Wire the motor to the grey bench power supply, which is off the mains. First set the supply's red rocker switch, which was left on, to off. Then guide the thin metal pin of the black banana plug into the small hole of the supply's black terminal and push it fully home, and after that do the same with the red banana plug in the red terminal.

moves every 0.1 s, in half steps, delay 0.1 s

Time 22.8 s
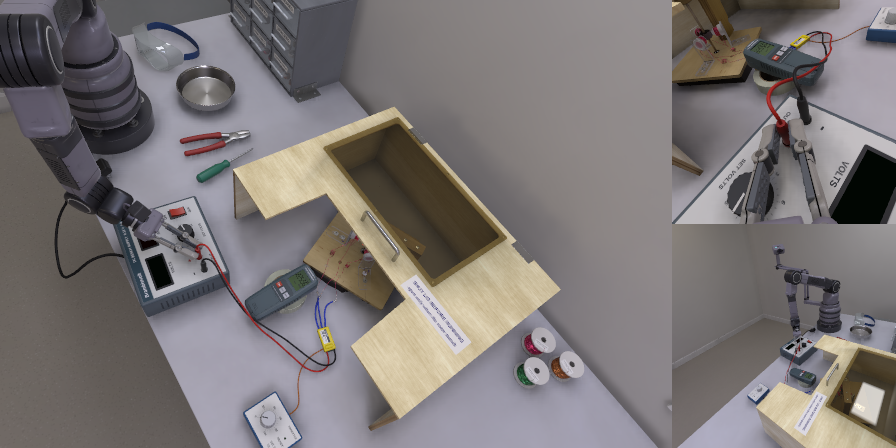C557 R462696346586546476474499403012

hold
hold
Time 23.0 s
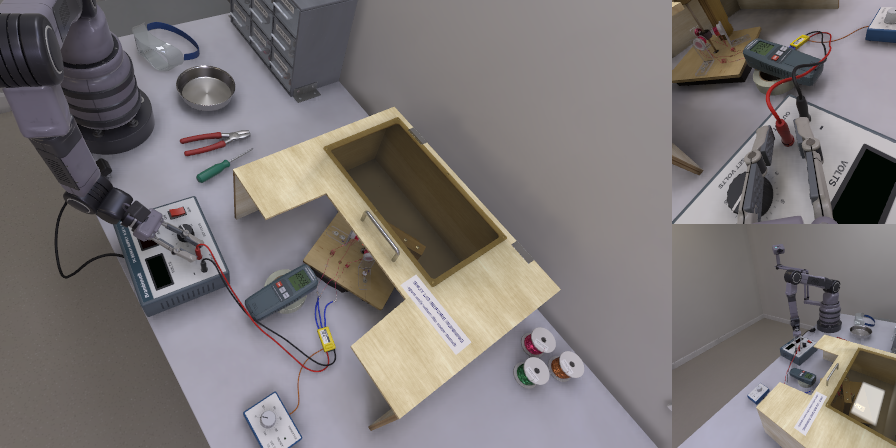C557 R462696346586546476474499403021

R489496505
R475486507500500502535
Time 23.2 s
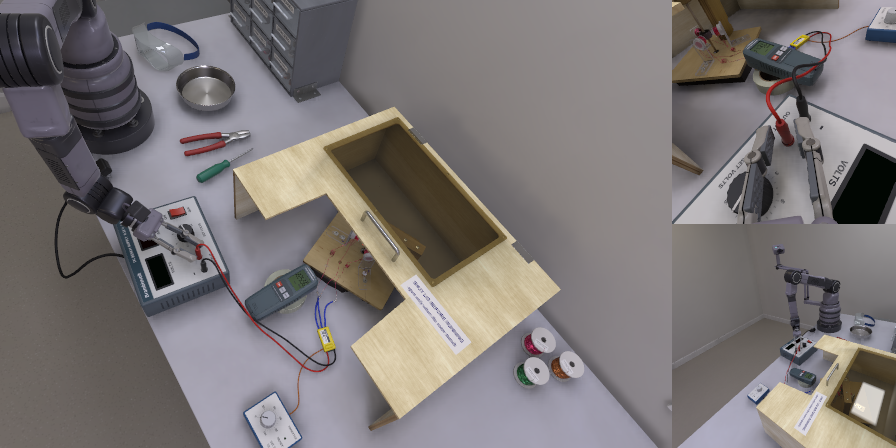C557 R462696346586546476474499403021

R464468509504500513500
R462452511507500525500
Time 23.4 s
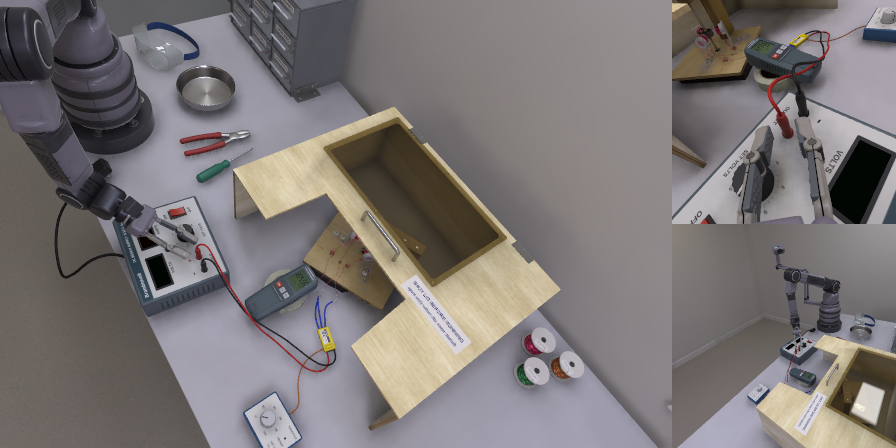C557 R459694347585548477474499403025

R462444511508500531500
R464444511510500532500
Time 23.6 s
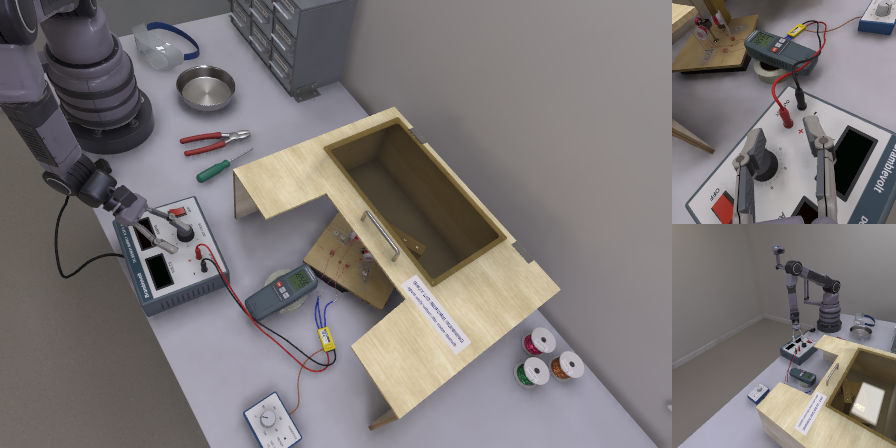C557 R454688348579557478474499403041

R468452510507500525500
R475462507504500517500
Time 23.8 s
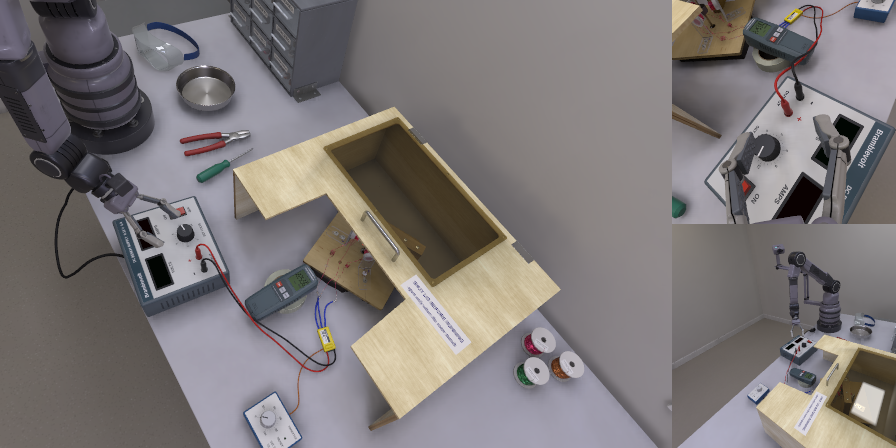C557 R450681349572567480474499403056

R485480504503500508500
R496494501501500504500
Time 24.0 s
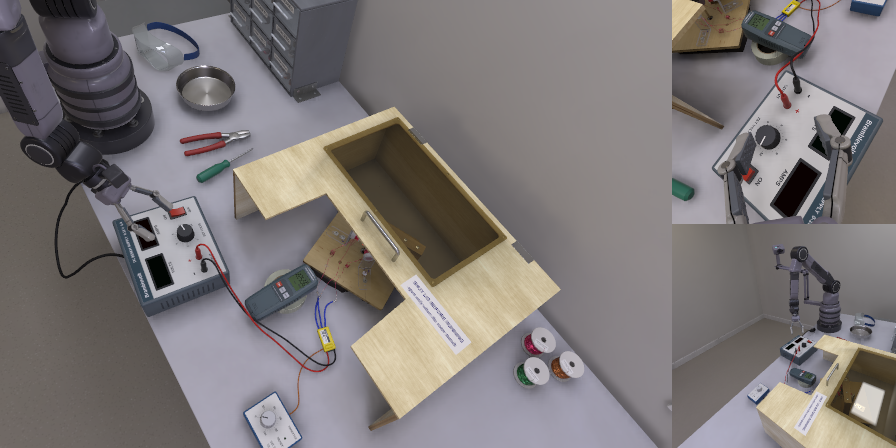C557 R448678350568571481474499403056

hold
hold
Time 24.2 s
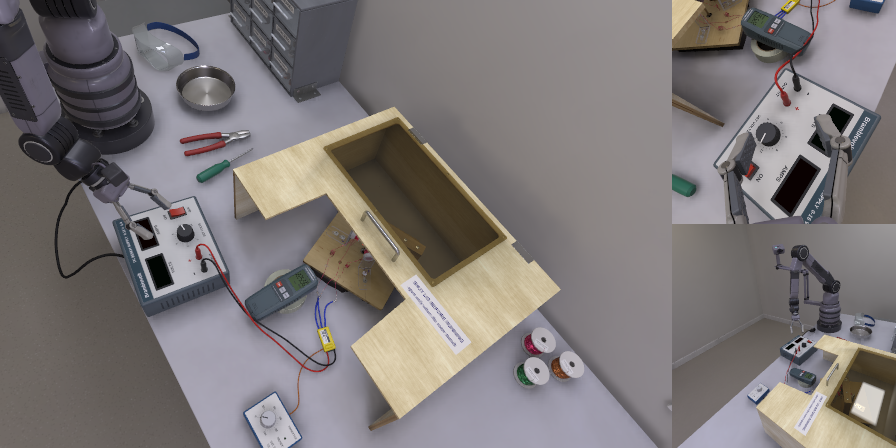C557 R448678350567571481474499403056

hold
hold
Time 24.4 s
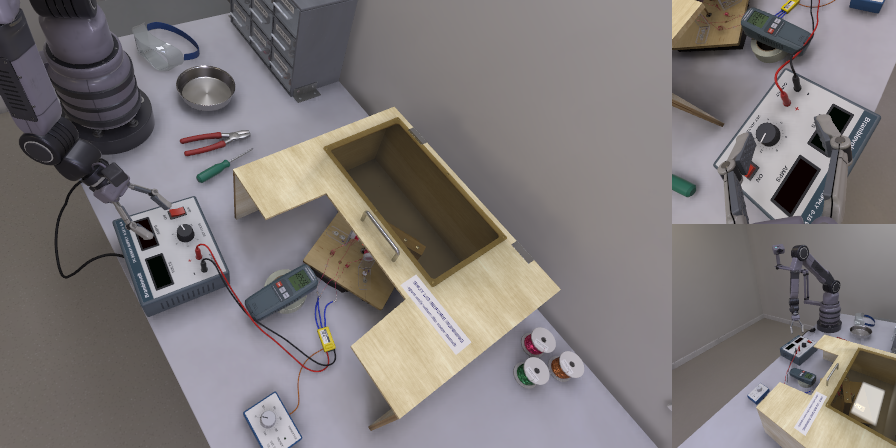C557 R448678350567571481474499403056

hold
hold
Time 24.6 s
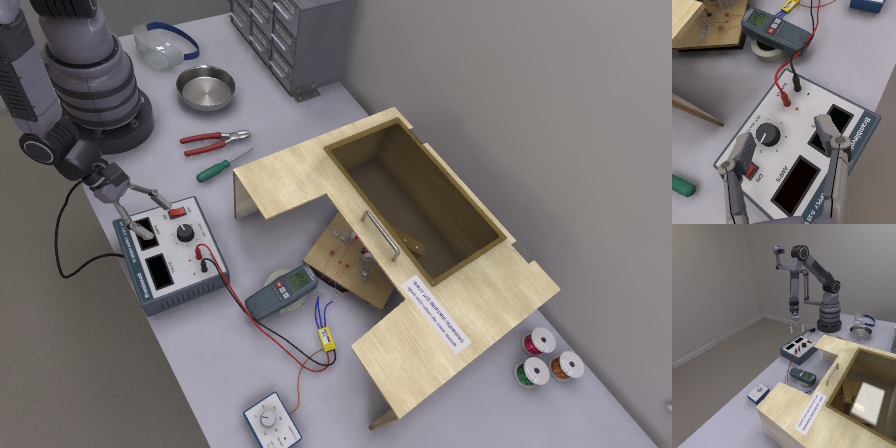C557 R448678350567571481474499403056

hold
hold
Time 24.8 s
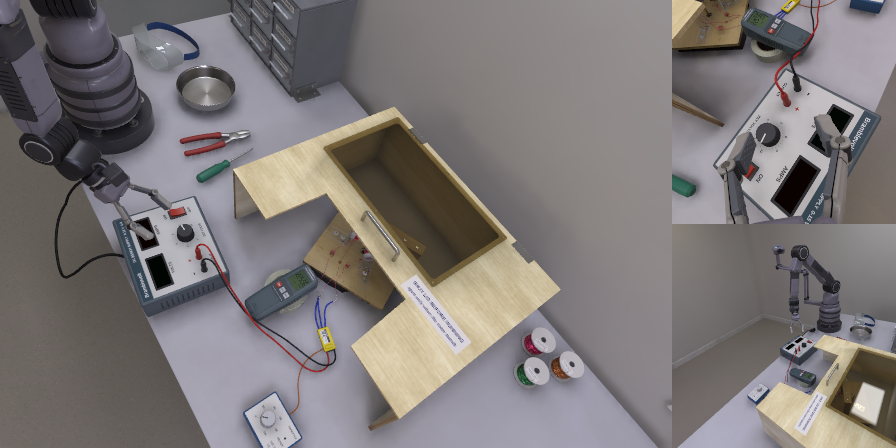C557 R448678350567571481474499403056

hold
hold
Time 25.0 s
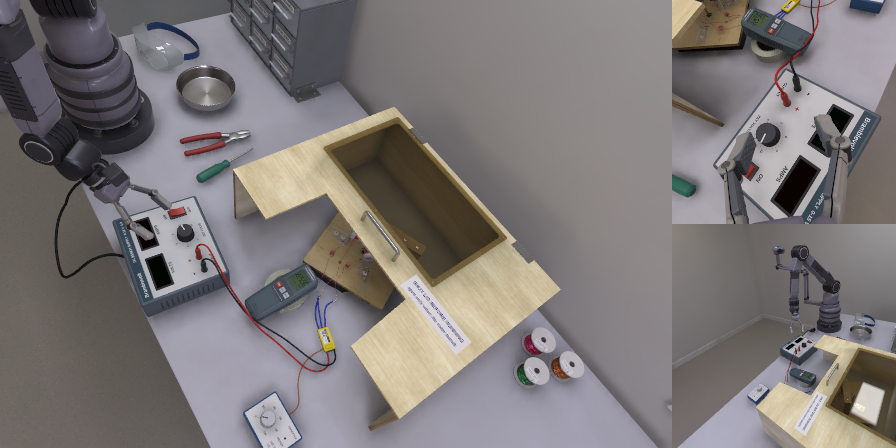C557 R448678350567571481474499403056

done
